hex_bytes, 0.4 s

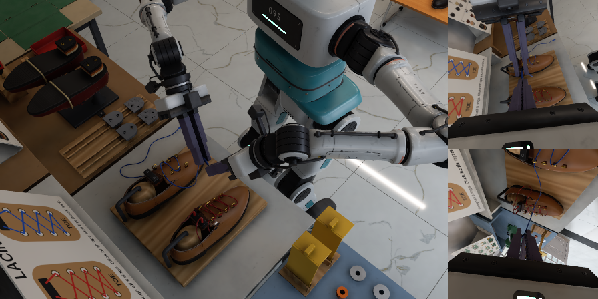R -90 814 541, 27 71 -65, 65 36 67, 12. L -64 820 512, -64 73 24, 66 36 66, 2. Base. Camera 1071, -4 82 57, 100 4 0

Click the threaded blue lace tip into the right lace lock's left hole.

800800800800800800FB9800800800800800800FFF800800800
